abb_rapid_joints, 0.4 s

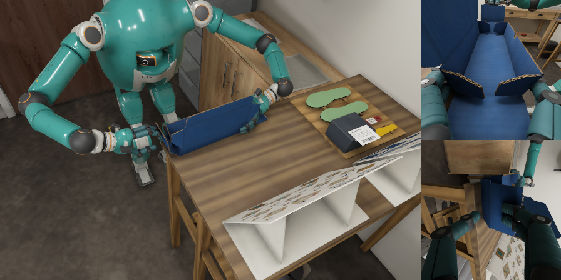R joints 63 66 -23 88 129 -71 -72, 548 -176 917, 3 91 -42, -6 42 91, 34, tips 0 -26 146, 12 25 147, -12 25 147. L joints 64 67 -35 87 141 -63 10, 545 149 883, 1 -95 -32, -100 -2 0, 114, tips 0 66 146, 12 -67 147, -12 -64 147. Torso joints 377. Base. Camera 1222 -403 1716, -56 37 -74, 49 87 7
T_ROB_R: MoveAbsJ [62.7,66.5,-22.8,88.1,129.4,-71.3,-71.5], vmax, fine, tool0;
T_ROB_R: g_MoveTo 33.8;
T_ROB_R: Set_thumb [0.0,-26.1,145.7];
T_ROB_R: Set_index [11.5,24.9,146.6];
T_ROB_R: Set_middle [-11.5,24.9,146.7];
T_ROB_L: MoveAbsJ [63.7,66.7,-34.9,86.8,141.1,-62.8,10.1], vmax, fine, tool0;
T_ROB_L: g_MoveTo 114.3;
T_ROB_L: Set_thumb [0.0,66.3,145.7];
T_ROB_L: Set_index [11.5,-66.5,146.5];
T_ROB_L: Set_middle [-11.5,-63.7,146.7];
Set_torso [377.1];
Set_base [0.0,0.0,0.0];

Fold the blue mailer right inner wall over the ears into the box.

T_ROB_R: MoveAbsJ [65.5,63.0,-25.4,90.8,129.1,-66.6,-68.8], vmax, fine, tool0;
T_ROB_R: g_MoveTo 34.1;
T_ROB_R: Set_thumb [0.0,-26.5,145.6];
T_ROB_R: Set_index [11.5,25.7,147.3];
T_ROB_R: Set_middle [-11.5,24.9,146.3];
T_ROB_L: MoveAbsJ [63.7,66.8,-34.8,87.0,141.1,-62.7,10.2], vmax, fine, tool0;
T_ROB_L: g_MoveTo 98.4;
T_ROB_L: Set_thumb [0.0,62.3,146.7];
T_ROB_L: Set_index [11.5,-61.5,148.5];
T_ROB_L: Set_middle [-11.5,-63.0,146.7];
Set_base [0.0,-0.1,0.0];
